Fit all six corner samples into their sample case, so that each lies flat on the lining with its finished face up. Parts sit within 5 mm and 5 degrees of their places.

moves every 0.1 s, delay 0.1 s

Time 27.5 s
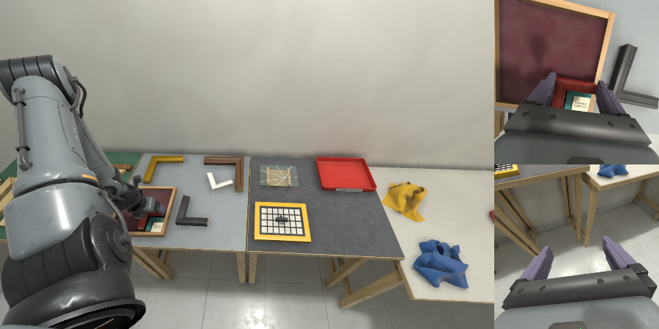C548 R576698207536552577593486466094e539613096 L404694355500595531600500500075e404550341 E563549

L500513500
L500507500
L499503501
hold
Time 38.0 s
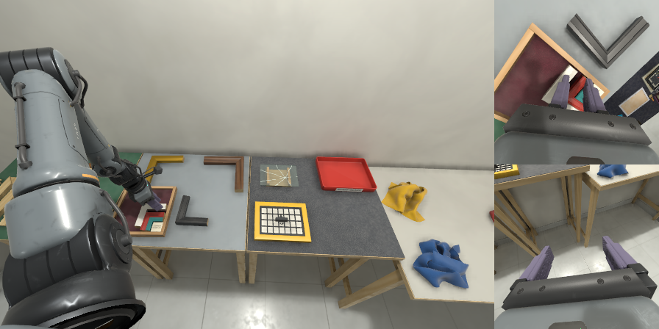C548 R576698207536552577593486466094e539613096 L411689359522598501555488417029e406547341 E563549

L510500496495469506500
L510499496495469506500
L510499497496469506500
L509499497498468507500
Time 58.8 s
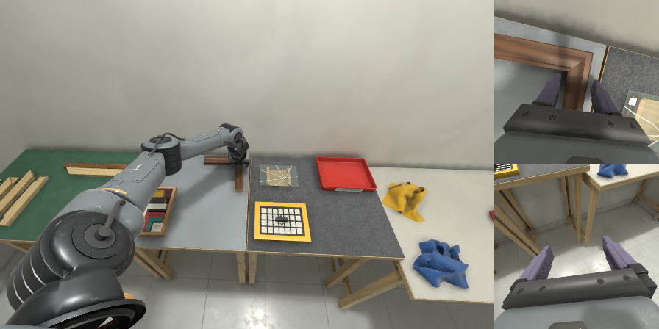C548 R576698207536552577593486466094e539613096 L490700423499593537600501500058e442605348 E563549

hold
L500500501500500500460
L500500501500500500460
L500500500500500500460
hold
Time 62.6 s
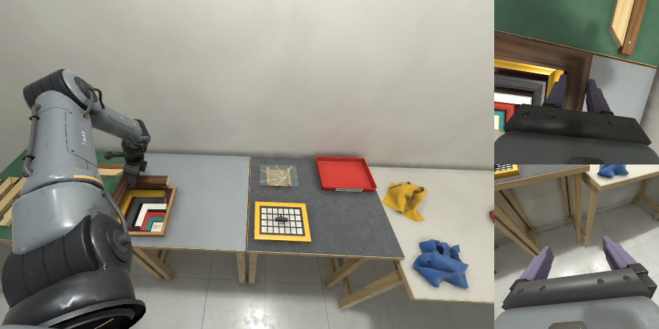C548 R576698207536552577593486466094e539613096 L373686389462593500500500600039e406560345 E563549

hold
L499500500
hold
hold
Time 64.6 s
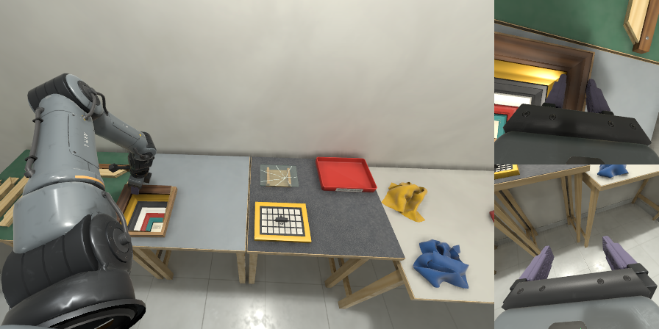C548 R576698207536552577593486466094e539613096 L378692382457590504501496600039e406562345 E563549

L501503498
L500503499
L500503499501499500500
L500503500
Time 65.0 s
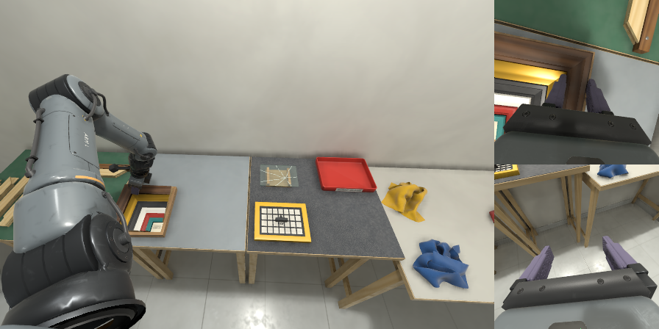C548 R576698207536552577593486466094e539613096 L378692382457590504501496600039e406563345 E563549

L500503500502499500500
hold
L500502500502500501500
hold
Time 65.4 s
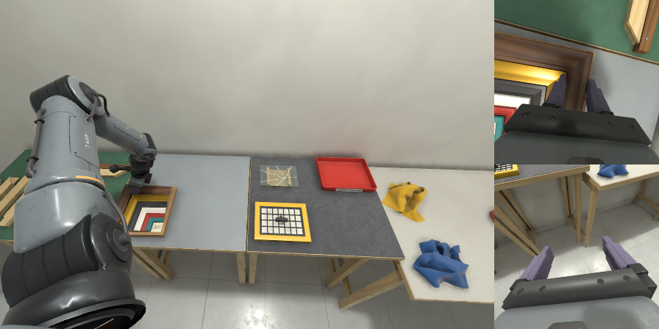C548 R576698207536552577593486466094e539613096 L378693382456590504500496600039e407563345 E563549

hold
L499498500501500498500
L499495501501500497500
L497495503
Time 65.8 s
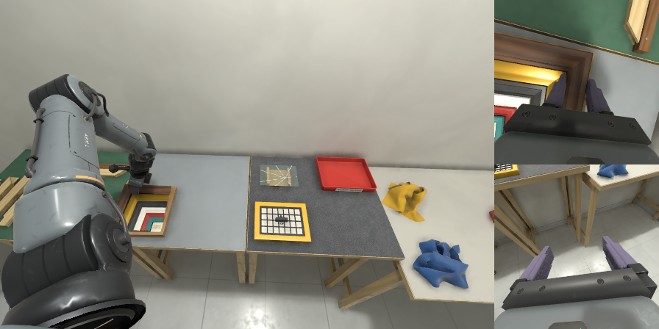C548 R576698207536552577593486466094e539613096 L378692382458590505500495600039e406563345 E563549

L497498504500500499500
L499500502
L502501499
L505501497
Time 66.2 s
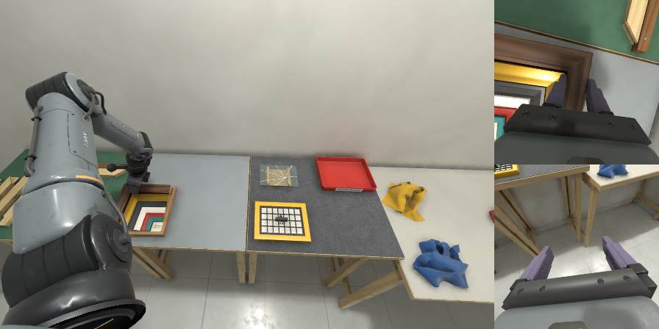C548 R576698207536552577593486466094e539613096 L378692382459591505501495600039e406561345 E563549

L507501496
L505501497
hold
L503503498500499499500
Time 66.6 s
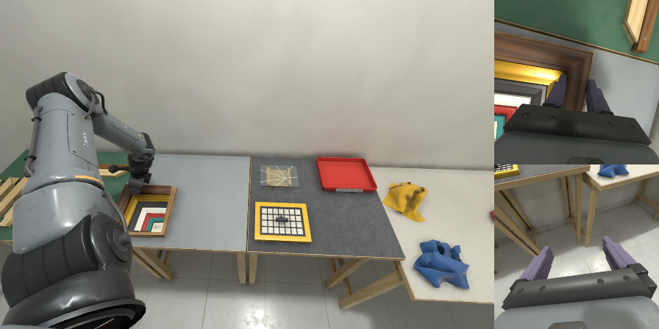C548 R576698207536552577593486466094e539613096 L379692382458591506501494600039e406561345 E563549

L502503499
L501503499500499500500
L500503499
L500503499501499500500
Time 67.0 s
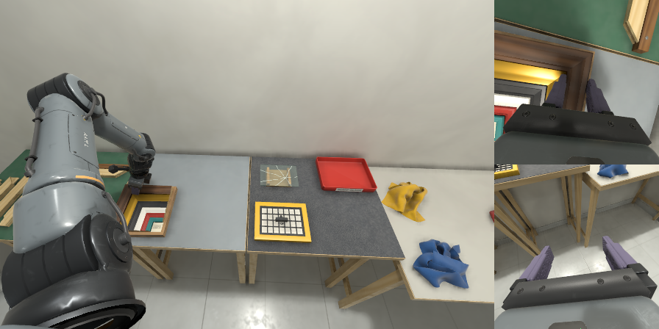C548 R576698207536552577593486466094e539613096 L378693382458590506501494600039e406562345 E563549

L501502499501499501500
L501501500
L501500500500500500500
hold
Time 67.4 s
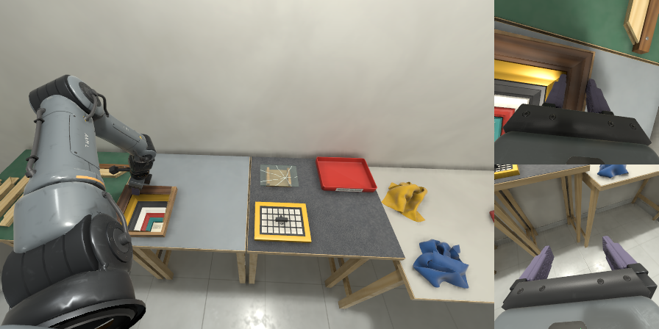C548 R576698207536552577593486466094e539613096 L378694382457590506500493600039e406563345 E563549

hold
L500501499501500500511
hold
hold
hold
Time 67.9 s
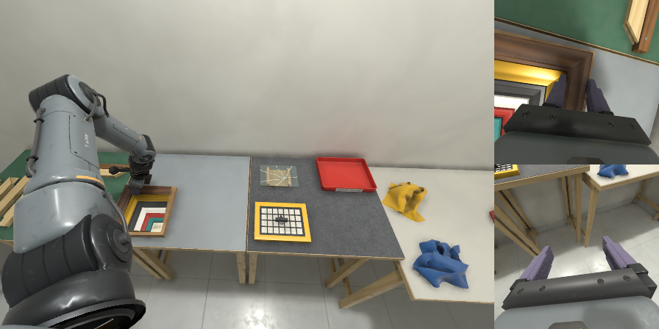C548 R576698207536552577593486466094e539613096 L378694382457590507500493600039e406563345 E563549

hold
hold
L500496500
L500489500
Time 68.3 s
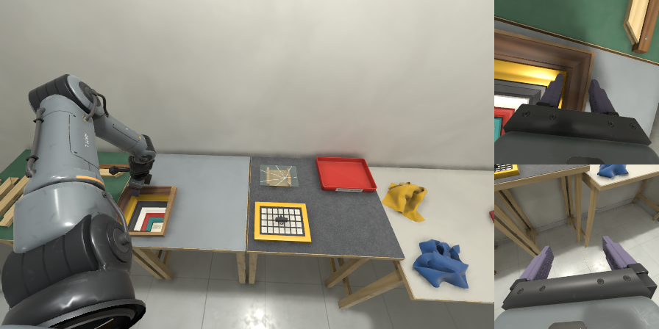C548 R576698207536552577593486466094e539613096 L378693382457590507500492600050e406563345 E563549

L501480500
L503472498e494476492
L505467495e495471490
L506467492
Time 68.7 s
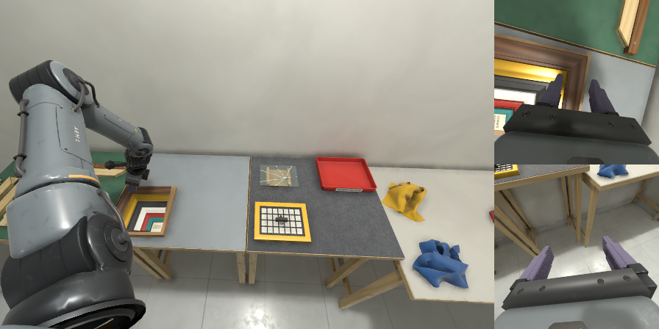C548 R576698207536552577593486466094e539613096 L379683381457590508500492600050e405555343 E563549

L508467490
L512467488
L511471487
L509478490
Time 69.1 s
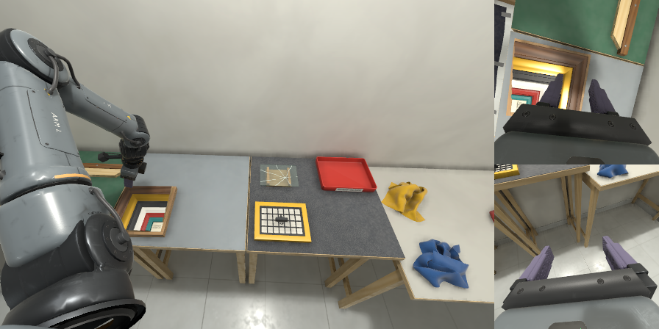C548 R576698207536552577593486466094e539613096 L384668376457590508500492600050e405541338 E563549

L505487494
L502495498
hold
hold
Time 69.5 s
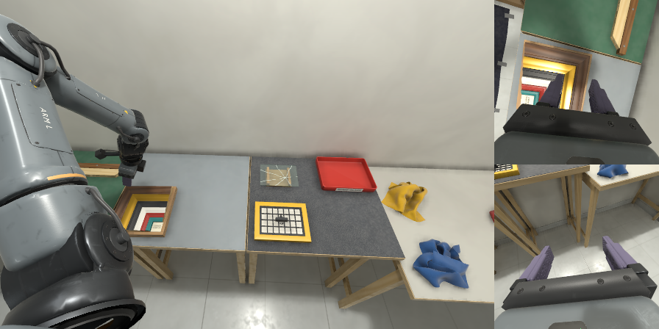C548 R576698207536552577593486466094e539613096 L386663374457590507500492600050e405535335 E563549

hold
hold
hold
hold
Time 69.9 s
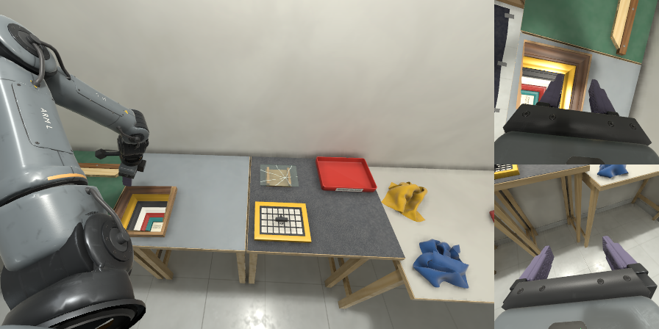C548 R576698207536552577593486466094e539613096 L386663374457590507500492600050e405535335 E563549

hold
hold
hold
hold
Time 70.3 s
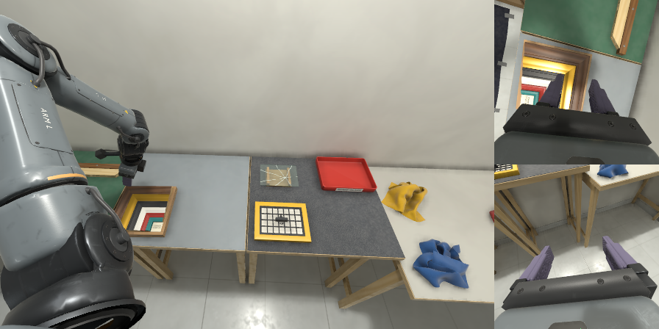C548 R576698207536552577593486466094e539613096 L386663374457590507500492600050e405535335 E563549

done
